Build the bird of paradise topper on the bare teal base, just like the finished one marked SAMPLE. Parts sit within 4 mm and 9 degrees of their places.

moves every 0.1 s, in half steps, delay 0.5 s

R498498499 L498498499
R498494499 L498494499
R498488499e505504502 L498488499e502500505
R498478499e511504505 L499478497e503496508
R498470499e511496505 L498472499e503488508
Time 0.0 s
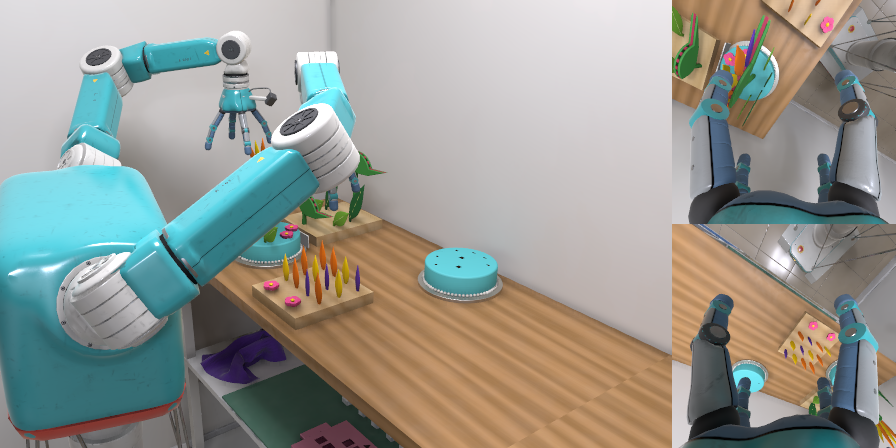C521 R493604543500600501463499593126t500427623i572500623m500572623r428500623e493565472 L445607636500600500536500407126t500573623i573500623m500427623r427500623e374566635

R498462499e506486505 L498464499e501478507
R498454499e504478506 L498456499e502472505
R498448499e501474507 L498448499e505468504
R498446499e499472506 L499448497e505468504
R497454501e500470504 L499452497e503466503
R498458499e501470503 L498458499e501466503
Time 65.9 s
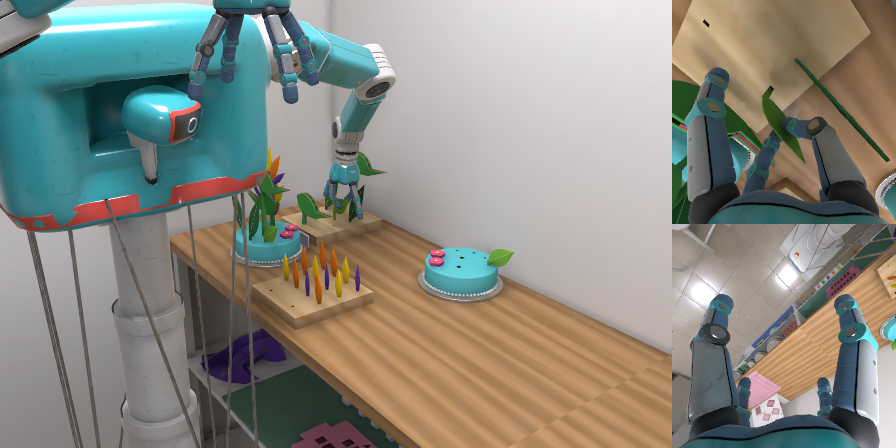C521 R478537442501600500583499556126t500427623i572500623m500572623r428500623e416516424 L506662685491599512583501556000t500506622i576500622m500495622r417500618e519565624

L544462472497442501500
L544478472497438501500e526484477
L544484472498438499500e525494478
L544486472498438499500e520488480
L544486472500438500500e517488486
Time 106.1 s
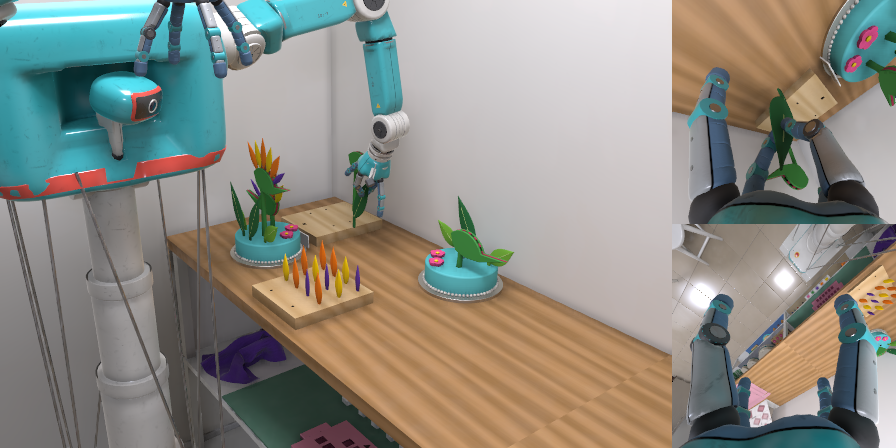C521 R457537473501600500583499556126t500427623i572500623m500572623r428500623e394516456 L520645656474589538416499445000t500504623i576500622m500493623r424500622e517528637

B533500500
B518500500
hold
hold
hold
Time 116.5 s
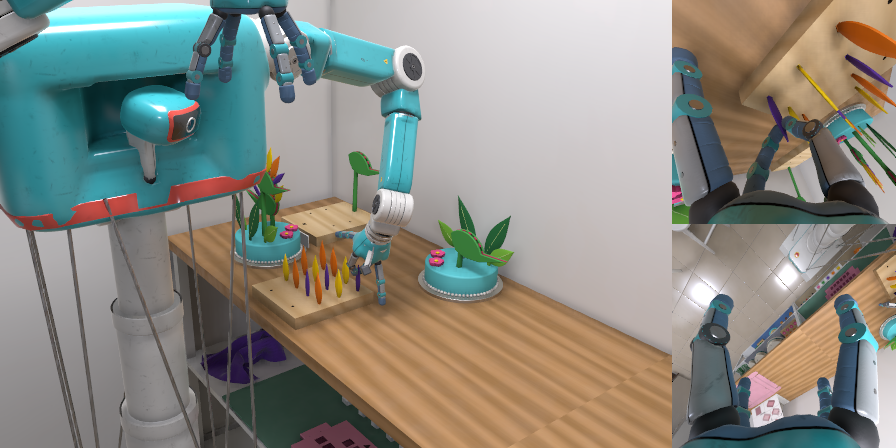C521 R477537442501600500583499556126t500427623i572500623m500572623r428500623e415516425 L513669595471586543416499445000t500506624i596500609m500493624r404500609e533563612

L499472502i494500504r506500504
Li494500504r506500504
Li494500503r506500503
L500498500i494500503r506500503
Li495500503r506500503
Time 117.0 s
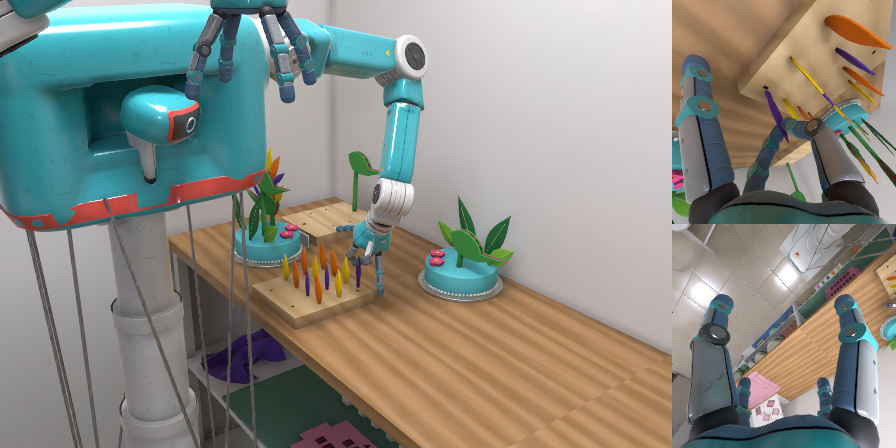C521 R477537442501600500583499556126t500427623i572500623m500572623r428500623e415516425 L513662595471586543416499445000t500505622i589500614m500494623r411500614e534558612

Li495500503r505500503
hold
hold
L511492496498486495500
L525486489498472490500
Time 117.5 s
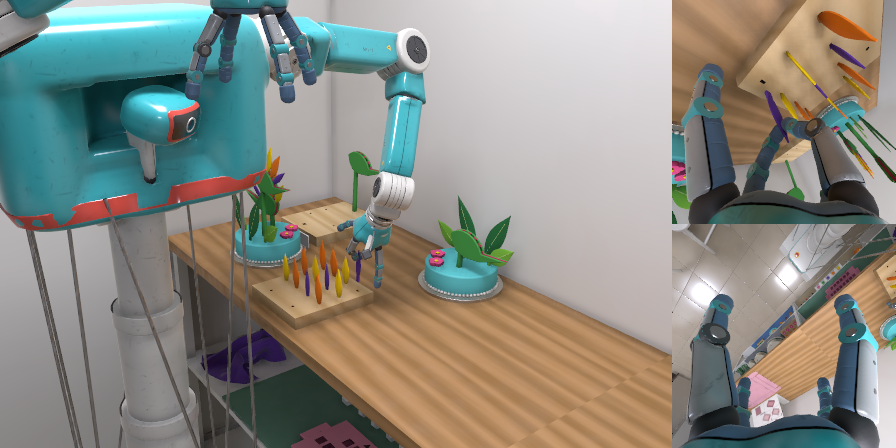C521 R478537442501600500583499556126t500427623i572500623m500572623r428500623e415516425 L513660595471586543416498445000t500505622i580500620m500494623r420500620e535555612

L534480483498460486500
L540478479497452483500
L542476480498448481500
L545474479498446481500
L545474479498446481500
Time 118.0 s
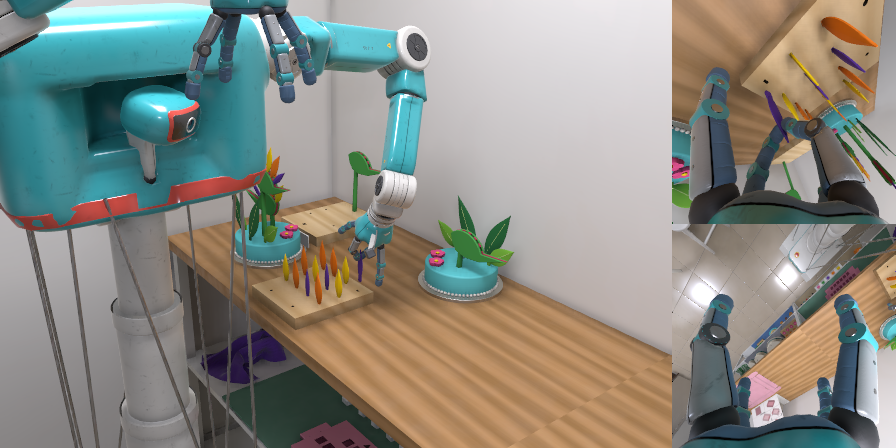C521 R477537442501600500583499556126t500427623i572500623m500572623r428500623e415516425 L515659594470587540420500440000t500505622i576500622m500494623r424500622e535553612

L543476478498448481500
L542476480496448480500
L542474480496448480500
L544476480499446482500
L546478481501446483500
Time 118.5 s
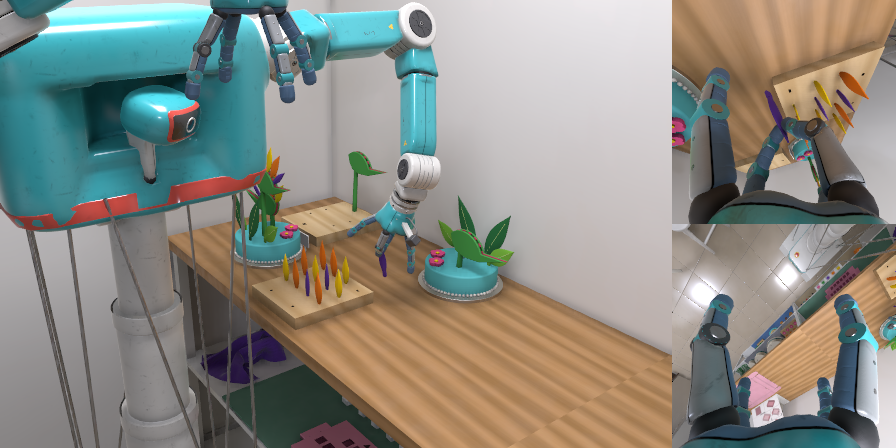C521 R477537442501600500583499556126t500427623i572500623m500572623r428500623e415516425 L526653587470592523456508410000t500505622i576500622m500494623r424500622e537542610

L547480484502446481500
L546480486504444482500
L547482488506444483500
L548484491507444484500
L549486494510442487500
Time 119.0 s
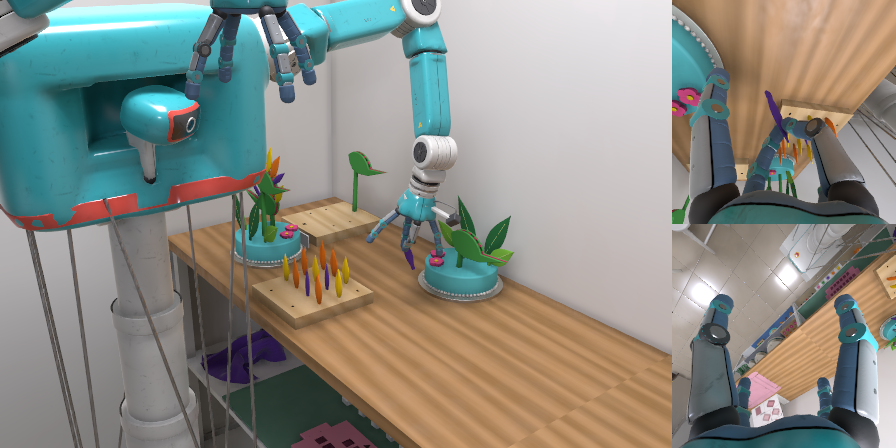C521 R477537442501600500583499556126t500427623i572500623m500572623r428500623e415516425 L538647581478597508507510401000t500505622i576500622m500494623r424500622e539531606

L550488496512442488500
L549490498514442489500
L550492501516442490500
L551494504517442492500
L549496507517444492500
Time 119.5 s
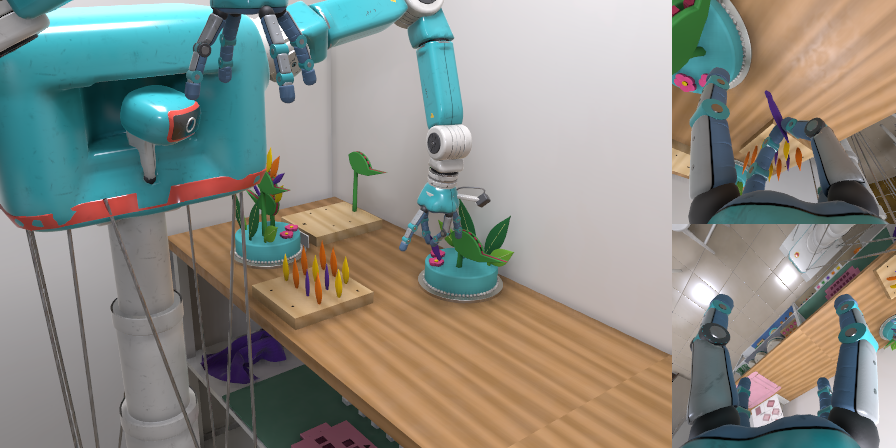C521 R477537442501600500583499556126t500427623i572500623m500572623r428500623e415516425 L552643578491599505557510418000t500505622i576500622m500494623r424500622e540526603

L547498508518446495500
L548498511520446496500
L548500511519446498500
L548500511519446498500e506568492
L548502511519446498500e507564484
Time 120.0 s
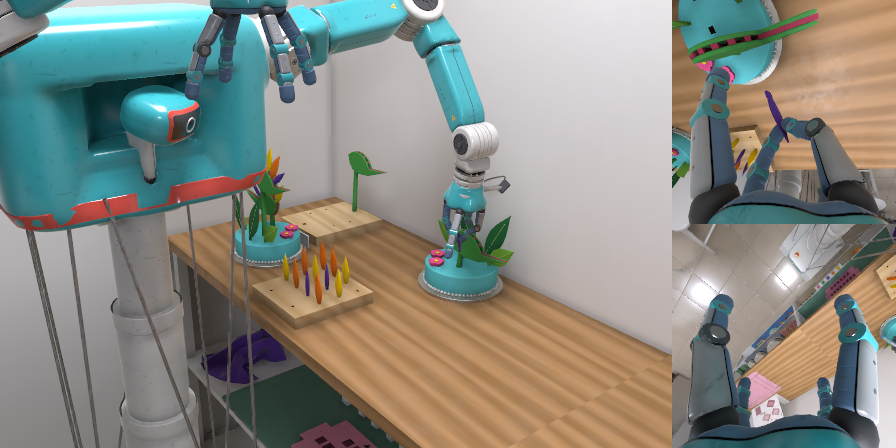C521 R477537442501600500583499556126t500427623i572500623m500572623r428500623e415516425 L566642578495599516592511461000t500505622i576500622m500494623r424500622e540531604

L548502511520446496500e513560471
L548500511521448497500
L544504509519450498500
L532520508514464498500
L517532506507480499500
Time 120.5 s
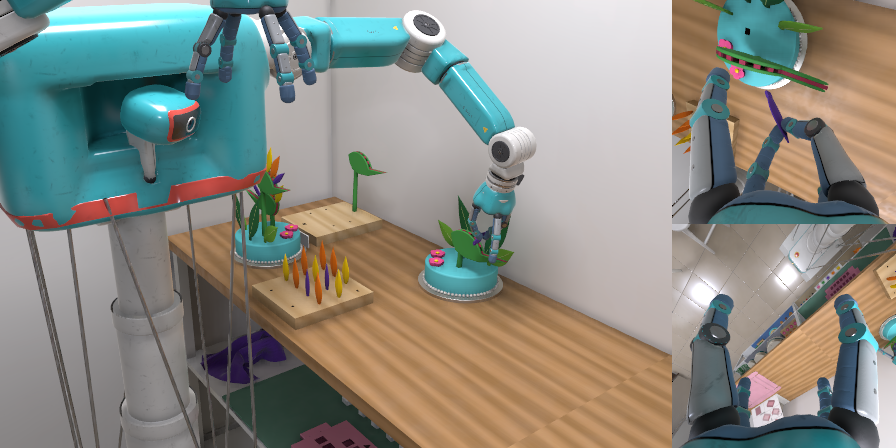C521 R478537442501600500583499556126t500427623i572500623m500572623r428500623e415516425 L580642581487595528599509513000t500505622i576500622m500494623r424500622e542546604

L507522503503490499500
L501506503
L499498502
hold
hold
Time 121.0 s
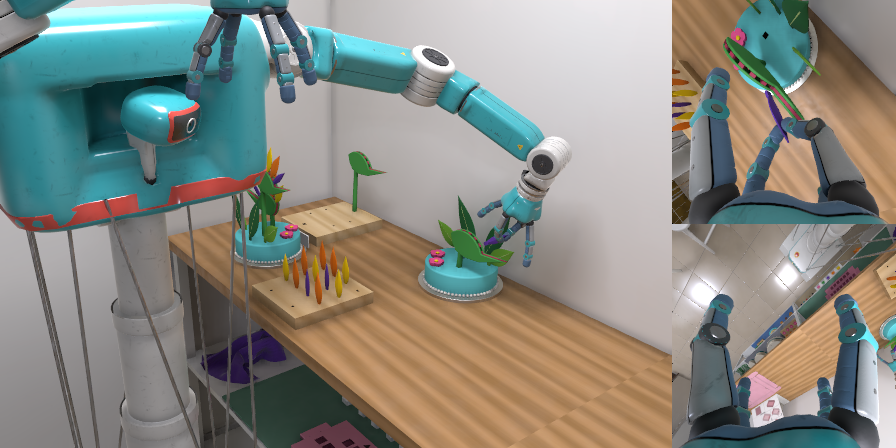C521 R478537442501600500583499556126t500427623i572500623m500572623r428500623e415516425 L591645583476591535584502554000t500505622i576500622m500494623r424500622e545562594

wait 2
L498496505501500498500
L493496510
L491502511
L491508511
L490512513
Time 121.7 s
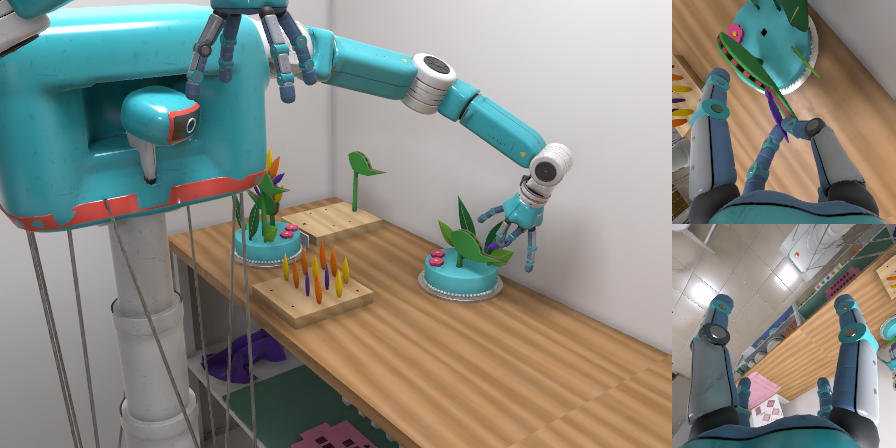C521 R478537442501600500583499556126t500427623i572500623m500572623r428500623e415516425 L592647583476591534583501556000t500505622i576500622m500494623r424500622e546565591

L489510515
hold
L498498505
hold
hold
